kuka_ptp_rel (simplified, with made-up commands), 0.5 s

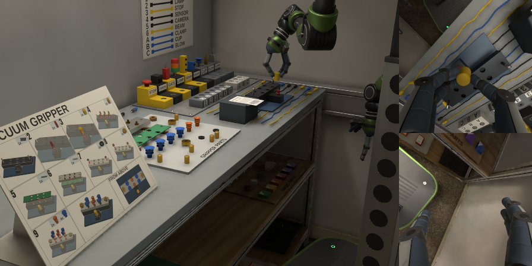R joints 14 -34 74 14 -48 16, 147 -236 720, 44 -24 -87, 64 -60 49, 126, tips 0 -75 146, 12 74 147, -12 74 147. L joints -44 11 88 -39 -104 -87, 444 -38 999, -2 -2 -100, 54 84 -3, 14, tips 0 15 145, 12 -18 147, -12 -16 146. Torso joints 823. Base. Camera -642 1526 1440, 65 -67 -35, -71 -70 1

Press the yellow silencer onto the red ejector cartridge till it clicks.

R: PTP_REL {A1 0.19, A2 0.01, A3 -0.02, A4 -0.03, A5 -0.01, A6 -0.17}
L: PTP_REL {A1 -0.94, A2 1.70, A3 -6.99, A4 0.30, A5 3.81, A6 3.76}
L: GRIP(0.2)
